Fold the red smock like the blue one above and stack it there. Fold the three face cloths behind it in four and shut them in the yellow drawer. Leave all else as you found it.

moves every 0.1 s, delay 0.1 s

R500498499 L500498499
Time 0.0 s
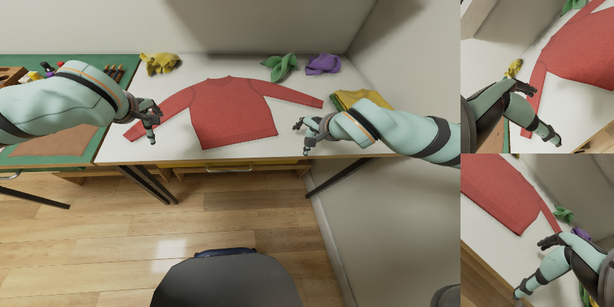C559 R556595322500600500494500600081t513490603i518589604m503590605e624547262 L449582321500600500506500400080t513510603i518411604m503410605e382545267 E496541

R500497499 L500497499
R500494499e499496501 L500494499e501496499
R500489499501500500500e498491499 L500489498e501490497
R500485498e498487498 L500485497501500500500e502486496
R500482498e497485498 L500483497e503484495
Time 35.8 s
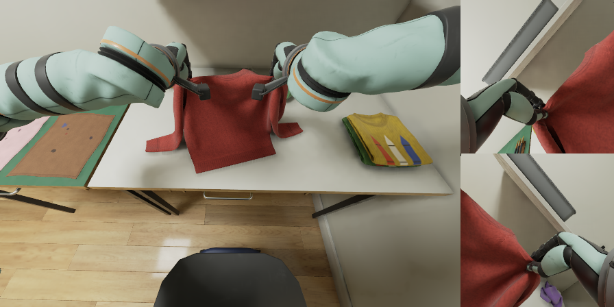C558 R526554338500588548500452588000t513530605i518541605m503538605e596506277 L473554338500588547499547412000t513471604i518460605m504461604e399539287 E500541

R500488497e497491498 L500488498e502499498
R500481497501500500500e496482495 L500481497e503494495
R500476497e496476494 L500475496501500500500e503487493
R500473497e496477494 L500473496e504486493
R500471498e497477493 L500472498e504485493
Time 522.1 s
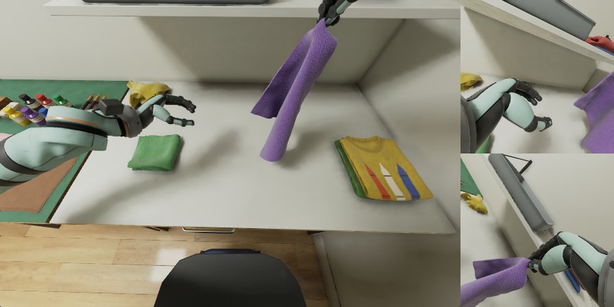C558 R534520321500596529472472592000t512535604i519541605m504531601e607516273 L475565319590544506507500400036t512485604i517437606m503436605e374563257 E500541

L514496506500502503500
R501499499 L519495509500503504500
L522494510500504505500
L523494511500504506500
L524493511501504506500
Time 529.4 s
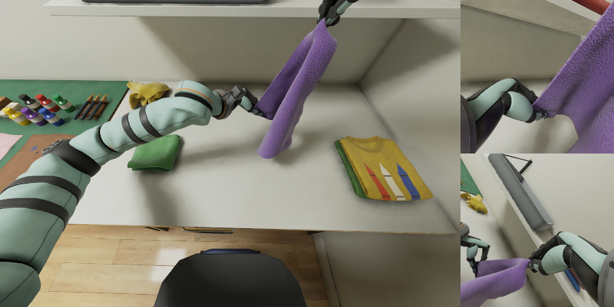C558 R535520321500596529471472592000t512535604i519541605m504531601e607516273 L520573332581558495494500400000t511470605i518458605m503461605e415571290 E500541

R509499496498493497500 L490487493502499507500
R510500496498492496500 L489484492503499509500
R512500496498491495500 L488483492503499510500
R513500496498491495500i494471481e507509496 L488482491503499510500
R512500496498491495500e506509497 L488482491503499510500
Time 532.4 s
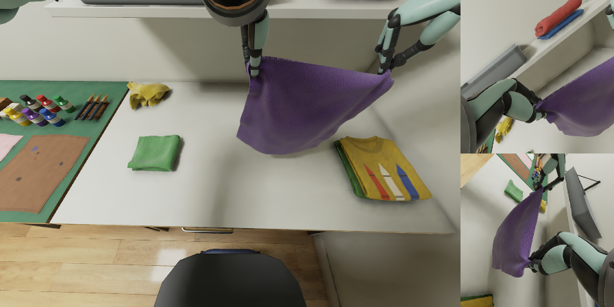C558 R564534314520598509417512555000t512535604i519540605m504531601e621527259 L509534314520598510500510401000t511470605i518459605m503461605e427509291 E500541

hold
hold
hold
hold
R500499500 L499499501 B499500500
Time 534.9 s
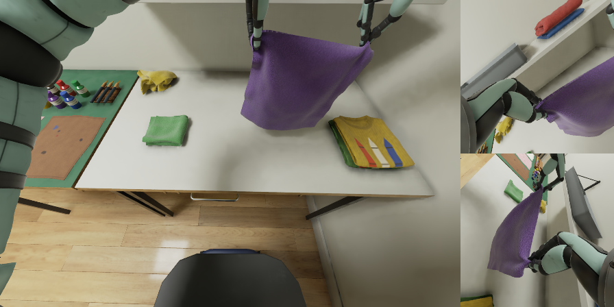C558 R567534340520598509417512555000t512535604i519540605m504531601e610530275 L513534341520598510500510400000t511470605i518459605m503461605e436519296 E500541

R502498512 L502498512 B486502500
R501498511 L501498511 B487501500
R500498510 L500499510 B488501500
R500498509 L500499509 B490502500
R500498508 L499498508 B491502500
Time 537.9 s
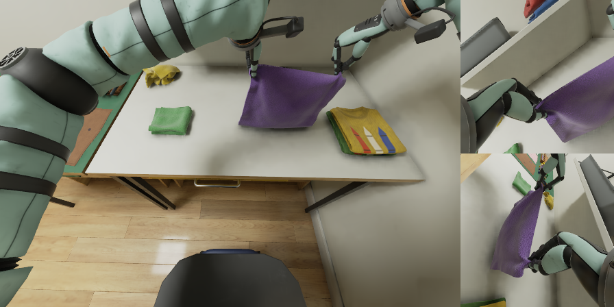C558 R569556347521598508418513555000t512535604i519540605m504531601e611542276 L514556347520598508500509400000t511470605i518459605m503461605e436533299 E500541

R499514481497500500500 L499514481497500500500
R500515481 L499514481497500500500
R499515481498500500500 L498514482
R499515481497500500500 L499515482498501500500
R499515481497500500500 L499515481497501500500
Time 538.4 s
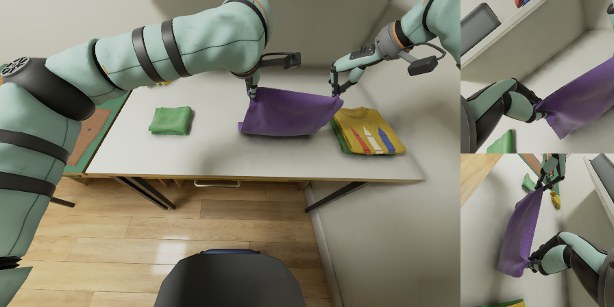C558 R569565337521598504418515555000t512535604i519540605m504531601e617545269 L514565337520598504500504400000t511470605i518459605m503461605e433536299 E500541

R499514481497500500500 L499514481497500500500
R500514481497500500500 L499514481498500500500
R500515481 L499515481498501500500
R499515481498500500500 L499515481498501500500
R499514482 L498514482498500500500
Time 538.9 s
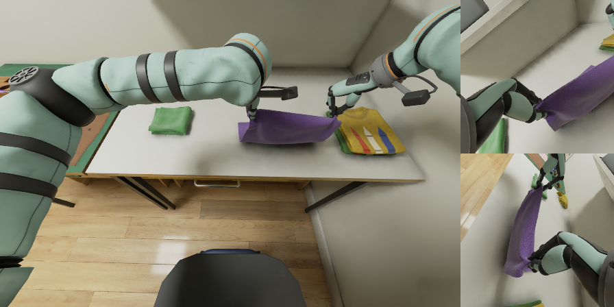C558 R569575326520598500418517555000t512535604i519540605m504531601e623547260 L514575326520598500499500400000t511470605i518459605m503461605e430540299 E500541

R499515482498500500500 L498515482498500500500
R499515481498500500500 L499515482498500500500
R499515481498500500500e505507489 L499514482498500500500
R499514482498500500500 L499514481
R500515482498500500500 L499514481498500500500
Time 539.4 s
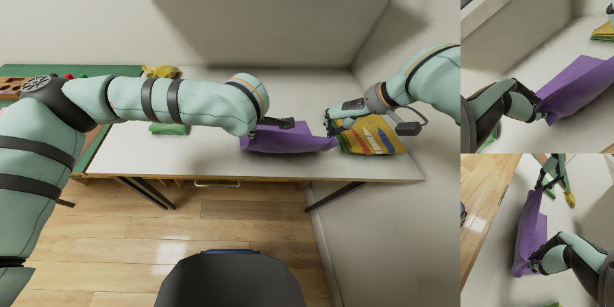C558 R569583317520598497418519555000t512535604i519540605m504531601e626549254 L514583318520598497499497400000t511470605i518459605m503461605e430543299 E500541

R500514481498500500500 L499515481
R499514481498500500500 L499514481498500500500
R499513481497500500500 L499513481497501500500
R500512481497500500500 L499512482497501500500
R499512482497500500500 L499512483497500500500
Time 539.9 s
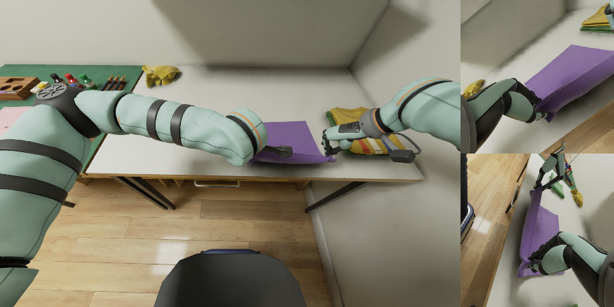C558 R569592307520598493418521554000t512535604i519540605m504531601e629549246 L514592308520598493498493400000t511470605i518459605m503461605e431546299 E500541

R499510484 L499510484
R500507487498500500500 L499507487498500500500
R500503492 L499503492
R499500497
hold
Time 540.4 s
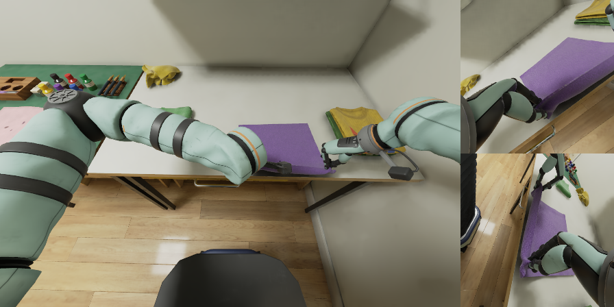C558 R569597301520597490419522554000t512535604i519540605m504531601e631547242 L514597302520598490498490401000t511470605i518459605m503461605e432549300 E500541

hold
hold
hold
R499498499 L498498499
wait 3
R498494503 L498494502
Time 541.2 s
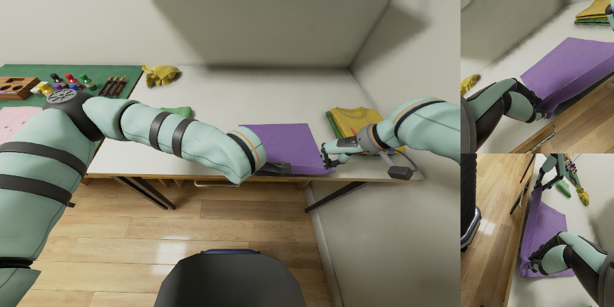C558 R569597301520597490419522554000t512535604i519540605m504531601e631547242 L514597302520597490498490401000t511470605i518459605m503461605e432548299 E500541

R497489507 L497490506
R497487509 L497487508
R496486511 L497486510
R496485513 L497486512
R496486515 L497486513
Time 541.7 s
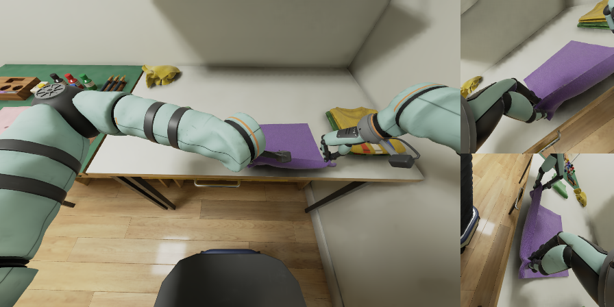C558 R568592305520597490419522553000t512535604i519540605m504531601e629548247 L513592305520597490498490401000t511470605i518459605m503461605e430546299 E500541

R496488516500499501500 L497488515498501500500e494503499
R496490518500498502500 L496490517497501500500
R497492519500498502500 L496492518496500499500t505469485
R497493519501498502500 L497493518496500499500
R497494519501498502500 L497494518497501500500
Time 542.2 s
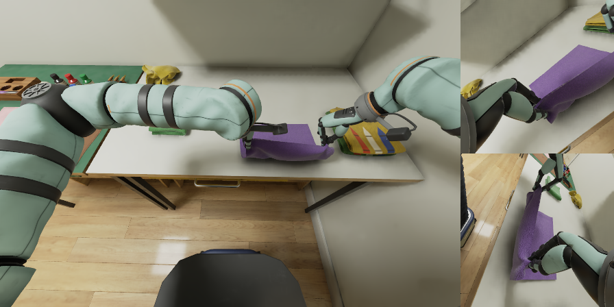C558 R566586317517598489417520551000t512535604i519540605m504531601e624552257 L512586316520597484498484401000t511470605i518459605m503461605e427545299 E500541

R497495519500498502500 L497495518497501500500
R497498519500498502500 L497498518496500500500
R497501519500498502500 L497501518497500500500
R497503519501498502500 L497503519497500499500
R498504519501498502500 L497504518497500500500
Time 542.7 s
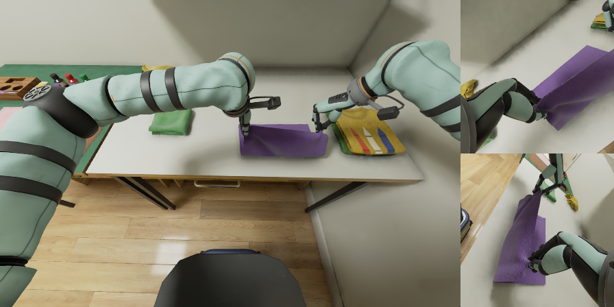C558 R565586327514598489414517548000t512535604i519540605m504531601e620555264 L511586325519596478497478403000t511470605i518459605m503461605e428546299 E500541

R498505519500498502500 L497505517497500500500
R497505519 L498506517497500499500
R497506518501499502500 L497507517497501500500
R498507517501498502500 L497508517497501500500
R499509516501498502500 L498510515496500500500
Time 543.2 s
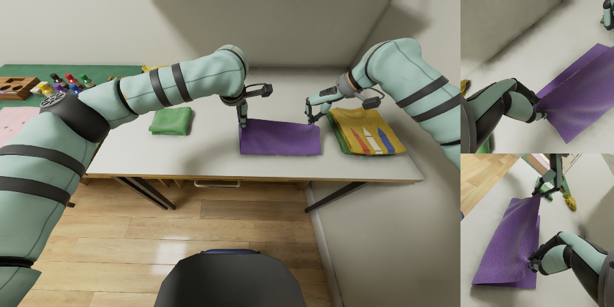C558 R564590338510599489412514546000t512535604i519540605m504531601e614559271 L510590336519594471496471404000t511470605i518459605m503461605e430550299 E500541

R498511516500498502500 L498511514496500500500
R498511515500497502500 L498512514496500499500
R497511514501497503500 L497512513496500499500
R498512513501497504500 L498512511496500500500
R499512511501497504500 L498512510496501500500
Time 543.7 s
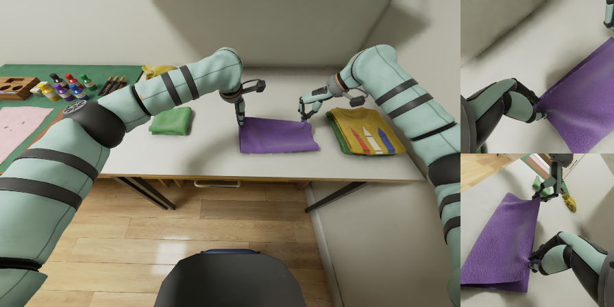C558 R563597348505599490409509541000t512535604i519540605m504531601e605565278 L509597345519590461495461408000t511470605i518459605m503461605e437555299 E500541

R499510509501497503500 L499511508497501500500
R499508507500497503500 L499509506498500500500
R499504503 L498504502
hold
L499498499
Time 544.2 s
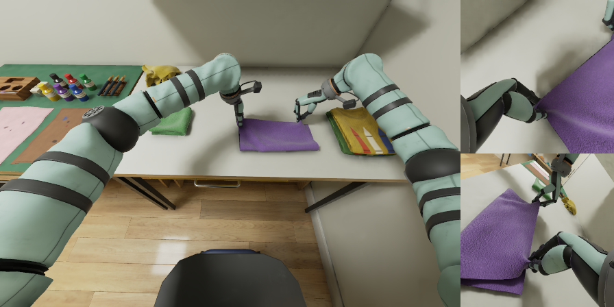C558 R563603352500599489407504537000t512535604i519540605m504531601e601567280 L509603348519588456494457410000t511470605i518459605m503461605e440557298 E500541

L499498499
hold
hold
R499500499 L499500498
R500501499 L499502498
R500501498 L499502498
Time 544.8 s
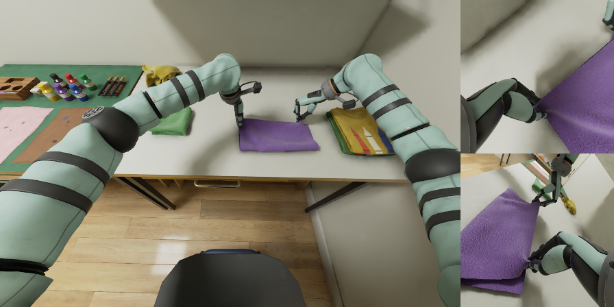C558 R563603353500599490407504537000t512535604i519540605m504531601e601567280 L509603348519588457495457410000t511470605i518459605m503461605e440557298 E500541

R500501498 L500502498
hold
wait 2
Rt506534478i495476485m500497497 Lt504472488i497516492m501505497
Rt503514492i498494496m499513503 Lt503489495i499501498m500493500
Rt500486501i500518501m499530505 Lt502508499i500483502m500481501
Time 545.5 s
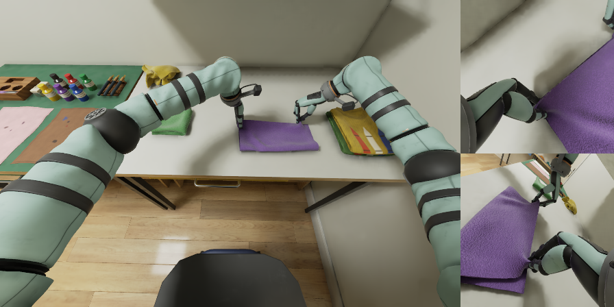C558 R563604353500599490407504537000t512535604i519540605m504531601e601568280 L509605348519588457495457410000t511470605i518459605m504461605e441558298 E500541

Rt500474501i499525500m499532505 Lt501515499i499478500m499478500
Rt501468502i499526499m499526504 Lt501518500i499477499m500481500
Rt501478500i498522497m500519500 Lt500512500i499487499
Rt500493499i498512498m500509499 Lt500504500i500496500
Rt500501500i500501500m500504500
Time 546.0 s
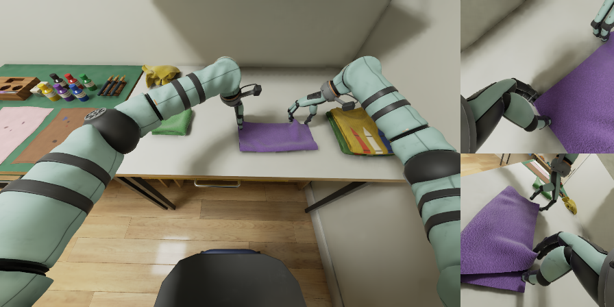C558 R563604352500599490407504537044t513509605i518568605m503564605e601568280 L509605348519588457495457410035t513485604i517436605m504437605e441558298 E500541

Ri501496501
hold
Rt500501500i500497501
hold
hold
hold
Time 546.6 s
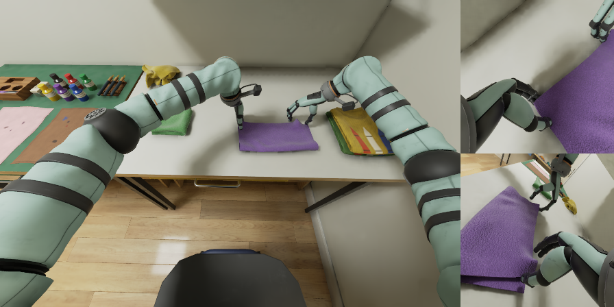C558 R563604353500599490407504537045t513511605i518568605m503568605e601568280 L509605348519588457495457410036t513485605i518436606m504436605e441558298 E500541

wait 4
R501496499 L497496501
R502494499 L494493504
R503491499 L493491505
R503490499501500500500 L493489504502500501500
R501489498502499500500 L491488503504500502500
